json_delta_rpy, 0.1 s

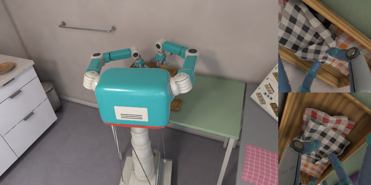R 576 -96 150, 19 5 -98, -87 47 -15, 22, tips 0 -18 123, 96 0 109, 0 18 123, -96 0 109. L 553 57 112, 29 -18 -94, -84 41 -34, 23, tips 0 18 123, 96 0 108, 0 -18 123, -95 0 110. Base. Camera -952 -270 1095, 76 19 -62, 18 -98 -9

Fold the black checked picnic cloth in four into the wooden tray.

{"right": {"position": {"x": -0.7, "y": -1.8, "z": -0.3}, "rotation": {"roll": 0.0, "pitch": 0.2, "yaw": 0.5}}, "left": {"position": {"x": 0.6, "y": 0.0, "z": 2.2}, "rotation": {"roll": 0.5, "pitch": 0.9, "yaw": -0.7}}}
